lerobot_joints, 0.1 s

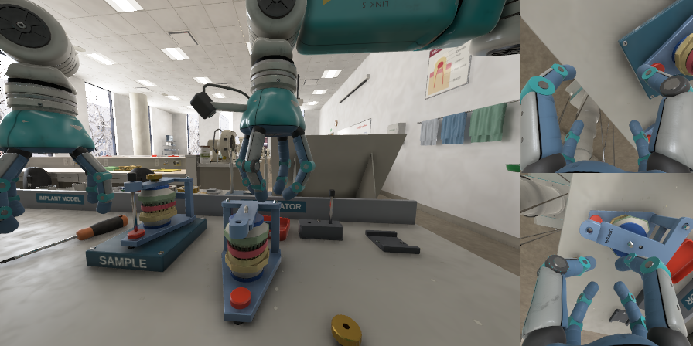R joints 103 36 -76 100 -75 88 -61, 403 -39 153, 0 1 -100, 83 -56 0, 35, tips 0 -25 121, 23 0 121, 0 23 121, -23 0 121. L joints 110 71 -101 114 -70 74 60, 425 257 129, 0 -1 -100, 100 3 0, 96, tips 0 55 123, 54 0 123, 0 -54 123, -55 0 123. Torso joints 387. Base. Camera 169 -6 202, 99 -7 -11, -7 -100 0
{"right_j1.pos": 103.1, "right_j2.pos": 36.4, "right_j3.pos": -75.7, "right_j4.pos": 100.3, "right_j5.pos": -75.2, "right_j6.pos": 87.6, "right_j7.pos": -60.8, "right_grip.pos": 28, "right_thumb_x.pos": 0.0, "right_thumb_y.pos": -25.4, "right_thumb_z.pos": 121.4, "right_index_x.pos": 23.1, "right_index_y.pos": 0.0, "right_index_z.pos": 121.1, "right_middle_x.pos": 0.0, "right_middle_y.pos": 23.0, "right_middle_z.pos": 121.0, "right_ring_x.pos": -23.5, "right_ring_y.pos": 0.0, "right_ring_z.pos": 121.1, "left_j1.pos": 110.0, "left_j2.pos": 71.3, "left_j3.pos": -101.1, "left_j4.pos": 113.6, "left_j5.pos": -70.3, "left_j6.pos": 73.6, "left_j7.pos": 59.5, "left_grip.pos": 76, "left_thumb_x.pos": 0.0, "left_thumb_y.pos": 54.8, "left_thumb_z.pos": 123.1, "left_index_x.pos": 54.2, "left_index_y.pos": 0.0, "left_index_z.pos": 123.0, "left_middle_x.pos": 0.0, "left_middle_y.pos": -54.4, "left_middle_z.pos": 123.1, "left_ring_x.pos": -55.2, "left_ring_y.pos": 0.0, "left_ring_z.pos": 123.3, "t1.pos": 387.0, "forward.pos": 0.0, "left.pos": 0.0, "turn_left.pos": 0.0}

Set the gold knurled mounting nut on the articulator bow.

{"right_j1.pos": 99.5, "right_j2.pos": 41.9, "right_j3.pos": -74.4, "right_j4.pos": 112.0, "right_j5.pos": -77.1, "right_j6.pos": 87.0, "right_j7.pos": -73.2, "right_grip.pos": 36, "right_thumb_x.pos": 0.0, "right_thumb_y.pos": -29.4, "right_thumb_z.pos": 123.3, "right_index_x.pos": 29.8, "right_index_y.pos": 0.0, "right_index_z.pos": 123.0, "right_middle_x.pos": 0.0, "right_middle_y.pos": 29.7, "right_middle_z.pos": 123.0, "right_ring_x.pos": -30.2, "right_ring_y.pos": 0.0, "right_ring_z.pos": 123.0, "left_j1.pos": 110.0, "left_j2.pos": 71.3, "left_j3.pos": -101.1, "left_j4.pos": 113.6, "left_j5.pos": -70.4, "left_j6.pos": 73.6, "left_j7.pos": 59.5, "left_grip.pos": 76, "left_thumb_x.pos": 0.0, "left_thumb_y.pos": 54.9, "left_thumb_z.pos": 123.2, "left_index_x.pos": 54.7, "left_index_y.pos": 0.0, "left_index_z.pos": 122.6, "left_middle_x.pos": 0.0, "left_middle_y.pos": -54.7, "left_middle_z.pos": 123.1, "left_ring_x.pos": -55.6, "left_ring_y.pos": 0.0, "left_ring_z.pos": 123.1, "t1.pos": 387.0, "forward.pos": -0.1, "left.pos": 0.0, "turn_left.pos": 0.0}
